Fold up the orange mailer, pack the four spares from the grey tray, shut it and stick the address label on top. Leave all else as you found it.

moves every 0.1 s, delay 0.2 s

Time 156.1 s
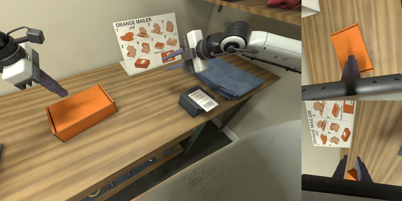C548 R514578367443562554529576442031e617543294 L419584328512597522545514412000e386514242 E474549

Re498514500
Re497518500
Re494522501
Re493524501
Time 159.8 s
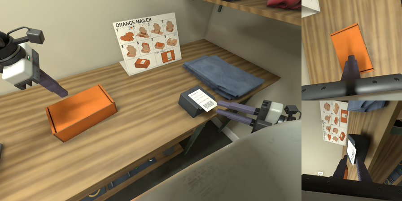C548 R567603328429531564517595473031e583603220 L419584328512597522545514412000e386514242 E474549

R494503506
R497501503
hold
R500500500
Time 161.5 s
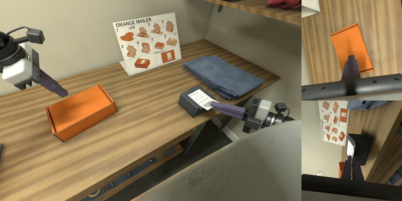C548 R563605332429531564517595473004e582605222 L419584328512597522545514412000e386514242 E474549

hold
hold
hold
R500495500497500498500 L482500496503497502500
R500489501494500496500 L463500492505493503500
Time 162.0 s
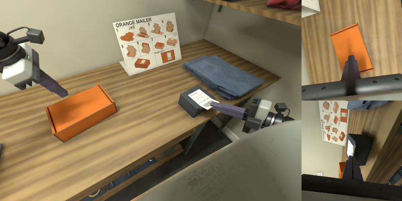C548 R563605332429530564517595473000e581605222 L419584328512597522545514412000e386514242 E474549

R499484501493500495500 L455499489506492503500
R499483502493500495500 L456500490506492504500
R498479504493500496500 L457500490506492504500
R497475505493500496500 L460500491505492503500
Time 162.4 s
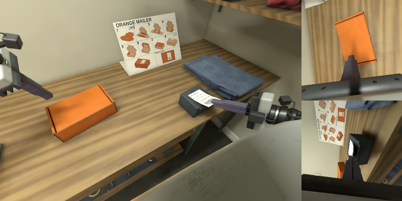C548 R563600332431540561522591466000e588603224 L404584324506595530553522418000e381514234 E474549

R495472506493500496500 L474500494503495502500
R493472507493500496500
R487475509494500496500
R478479511495500497500
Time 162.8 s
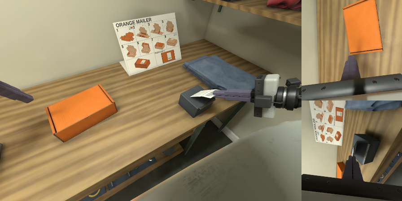C548 R561589334434550556528585456000e600597233 L390584321499593536559530425000e375516224 E474549

R466484513496499498500
R456490515497499498500
R448495515498499499500
R443498514499499499500
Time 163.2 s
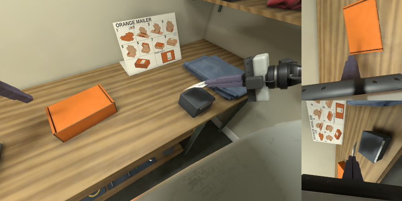C548 R549581340437558551533580450000e611590248 L390584321499593536559530425000e375516224 E474549

R440499510499499499500
R440498505499498500500e503470552
R450498501e501470543
R462499499499499500500e501468536
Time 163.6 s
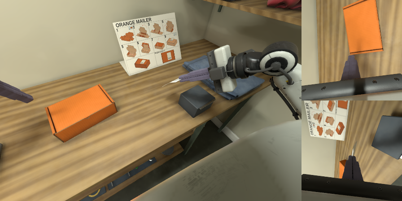C548 R524580345437561549535578448000e616579268 L390584321499593536559530425000e375516224 E474549

R467500497e498474531
R468500498e488483531
R465499497499499501500
R462499496
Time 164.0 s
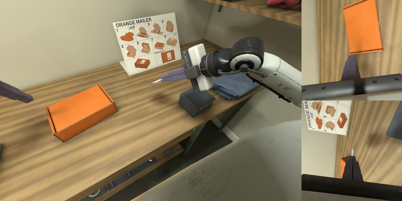C548 R508580344438562547536577447000e616566286 L390584321499593536559530425000e375516224 E474549

R459500495499498500500
R451499493499498499500
R443498491499498499500
R439498490499499499500
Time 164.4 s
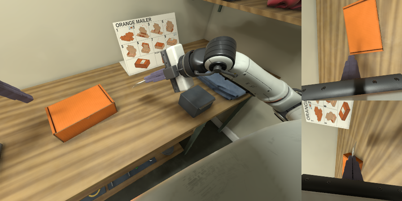C548 R491580343437563545537576447000e602572299 L390584321499593536559530425000e375516224 E474549

R439499489498499499500
R439499490498498499500
R439499493498498499500e436500510
R439499496e438496505
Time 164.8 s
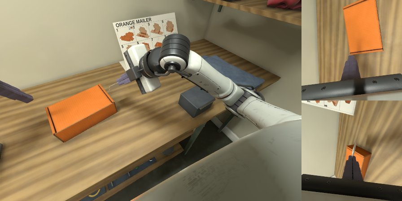C548 R465579339437565543540574445000e572579312 L390584321499593536559530425000e375516224 E474549

R439499498498499499500e442492502
R439499499498498499500e446488499
R441499500e451487495
R462499501
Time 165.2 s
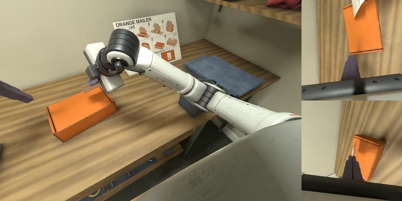C548 R438579337438568540543571444000e545576316 L390584321499593536559530425000e375516224 E474549

R487500501
R500500501
hold
R500501501 L501501501
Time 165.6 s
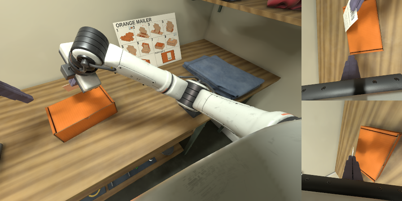C548 R425579337438568539543571444000e530572314 L390584321499593536559530425000e375516224 E474549

R500509501499499500500 L511507511
R501518500 L523514523e512499527
R502522499 L529518529
R503520496 L528518529500499501500
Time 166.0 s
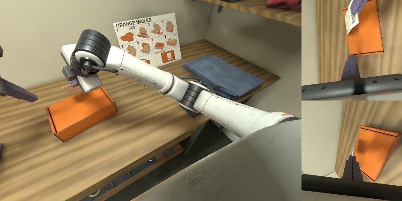C548 R425581337438569538544571444000e531573314 L393586325499593536559529425000e376516226 E474549

R505518493 L523514523
R506517492 L517510516501500500500
R506517492 L509505509
R506516491 L504503505
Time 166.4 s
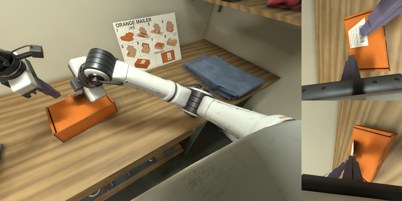C548 R427590335438568538544571444000e535578312 L404593336498594535559530425000e383517240 E474549

R506517493 L513507510
R505516494 L525513519
R504516495 L528517521
R503514496500499500500e506510494 L522516516
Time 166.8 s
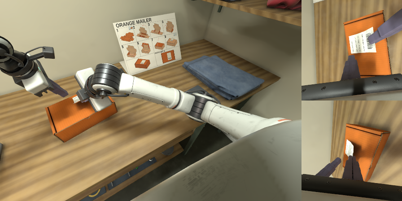C548 R429597332438568538544571444000e539582311 L410596340498593536559530425000e386519245 E474549

R502508497 L513514509
L506513504
L501513501
L500513500
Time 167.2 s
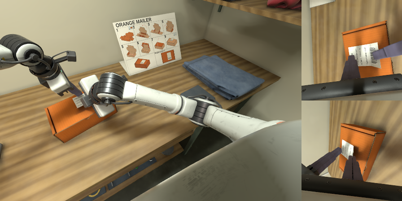C548 R430601330437568537544571445000e541586308 L418603346498593536559530425000e393522253 E474549

L500508500
R500501500
hold
hold
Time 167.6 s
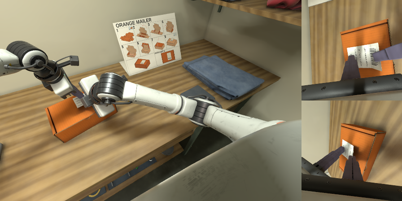C548 R430601331437568538544571445000e541586309 L418606346498593536559530425000e393524254 E474549

R500500500500500500514
hold
hold
hold
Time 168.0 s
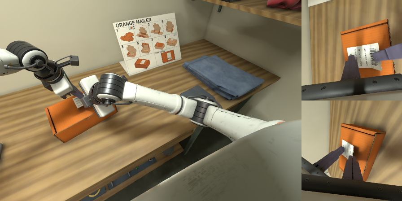C548 R430601331437568538544571445000e541586308 L418606346498593536559530425000e393524254 E474549

hold
hold
hold
hold
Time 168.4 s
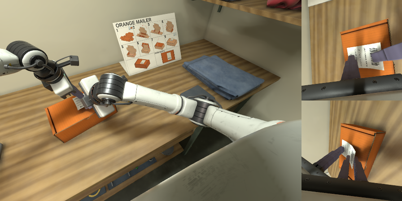C548 R430601330437568538544571445014e541586308 L418606346498593536559530425000e393524254 E474549

R500500500
R505499495
R510497489500500500504
R514494491499500500500
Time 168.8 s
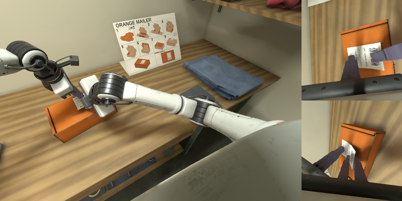C548 R431601330437568538544571445014e541586308 L418606346498593536559530425000e393524254 E474549

R516491498499500499522
R521485511498500498500
R525480523497500498504 L500504500
R527477531497500498500 L502497498
